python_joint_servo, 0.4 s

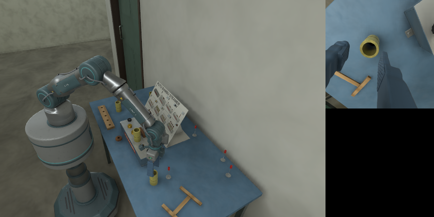R joints 53 52 85 0 43 -2, 414 -507 122, 0 -1 -100, 77 63 0, 58. Torso joints 271. Base. Camera 113 -1123 1009, 39 70 -60, 88 -47 1
arm.servo_j([0.921, 0.905, 1.476, -0.006, 0.752, -0.032])
arm.gripper.move(0.058)
torso.move(0.271)
base.move(0.000, 0.000, 0.000)

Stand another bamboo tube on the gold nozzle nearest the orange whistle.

arm.servo_j([0.924, 0.969, 1.465, 0.006, 0.701, -0.044])
